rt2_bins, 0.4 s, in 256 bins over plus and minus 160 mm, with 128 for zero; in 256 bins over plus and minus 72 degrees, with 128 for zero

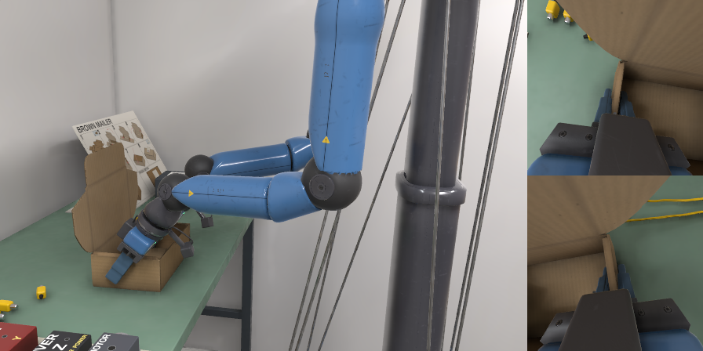R 508 -88 23, 56 0 -83, 3 -100 2, 13. L 502 126 33, 58 3 -81, 2 -100 -2, 15. Base. Camera 74 984 478, 14 -96 -24, -99 -15 3

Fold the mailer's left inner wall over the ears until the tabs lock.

0 128 128 128 128 128 128 243 128 129 128 128 128 128 233 128 128 128
